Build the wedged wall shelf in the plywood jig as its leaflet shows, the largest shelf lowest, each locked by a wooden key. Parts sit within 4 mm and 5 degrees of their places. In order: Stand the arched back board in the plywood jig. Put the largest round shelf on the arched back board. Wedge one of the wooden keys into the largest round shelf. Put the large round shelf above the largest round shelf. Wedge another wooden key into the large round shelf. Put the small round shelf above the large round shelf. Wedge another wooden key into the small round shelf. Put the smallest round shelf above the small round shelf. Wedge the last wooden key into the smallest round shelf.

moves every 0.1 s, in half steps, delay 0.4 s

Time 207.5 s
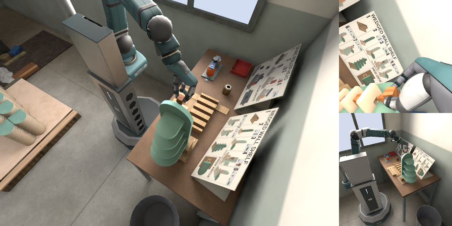C560 R508630335484594470585498447009t516529624i515561626m507545563e440576436

R500520500
R500522500
R500522500
R500518500
R500516500
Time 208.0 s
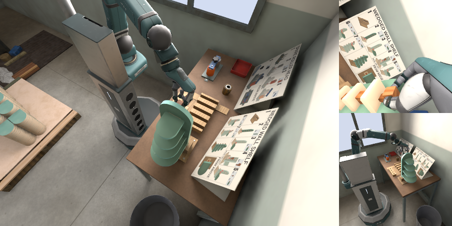C560 R507636334484594469585497447009t516529624i515561626m507545563e440576435

hold
hold
R500500500
hold
hold
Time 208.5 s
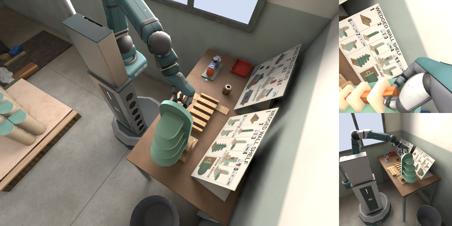C560 R507641334484594470585497447009t516529624i515561626m507545563e440576435

hold
Rt501507498i501494498
Rt500499500i500499500
Rt500498500i500502500
Rt500496500i500504500
Rt500490500i500513500m500500502
Rt500480500i500523499m500497504
Rt500485500i500518500m500500505
Rt500492500m500500506
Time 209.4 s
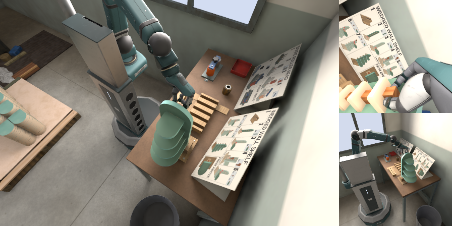C560 R507641334484594469585497447012t515527624i515562626m507545563e440576435

Ri500502500m500500506
Rm500500506
Rm500500504
hold
R501496503
